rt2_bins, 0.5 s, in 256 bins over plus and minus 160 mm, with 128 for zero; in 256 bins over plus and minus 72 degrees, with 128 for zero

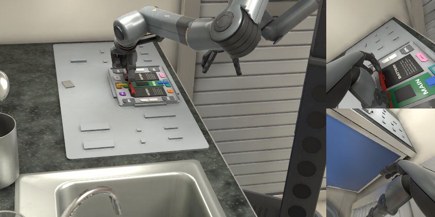R 230 -139 767, 0 0 -100, 98 17 0, 96, tips 17 -13 122, 29 106 123, 6 107 125, -18 107 121. L 451 193 844, -5 -4 -100, -62 79 0, 30, tips 17 -15 108, 27 -77 109, 6 -45 64, -13 -42 57. Camera -101 1579 1546, 26 -84 -48, -94 -32 5

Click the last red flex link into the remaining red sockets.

0 128 128 128 128 128 128 0 128 128 128 128 128 128 128 128 128 128 128 128 127 132 125 128 129 128 218 128 128 128 128 128 128 128 128 128 128 128 128
